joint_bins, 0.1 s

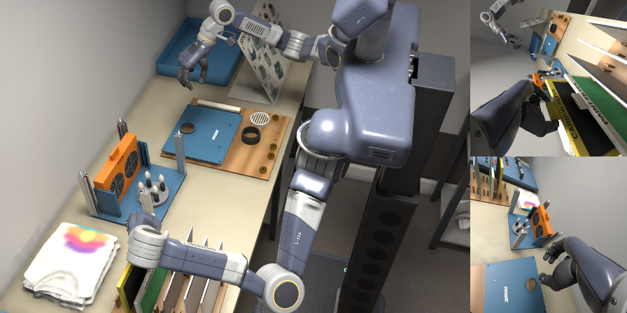R joints 46 64 -55 91 72 -87 -17, 533 -183 1083, 0 0 -100, 66 75 0, 27, tips 15 25 125, 24 67 125, 6 68 125, -10 40 66, -22 39 60. L joints 77 55 -52 83 90 -94 -106, 477 402 1044, 55 1 -84, -1 100 0, 24, tips 15 -19 124, 15 -73 125, 6 -44 63, -10 -41 57, -22 -41 52. Torso joints 647. Base. Camera 54 992 2055, 20 -67 -72, -96 -28 0

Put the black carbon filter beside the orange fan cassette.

128 128 128 128 128 128 128 72 128 128 128 128 128 128 128 128 128 128 128 128 128 128 128 124 137 132 130 133 126 139 25 128 128 128 128 128 128 128 128 128 128 128 128 128 128 128 127 128 128 128
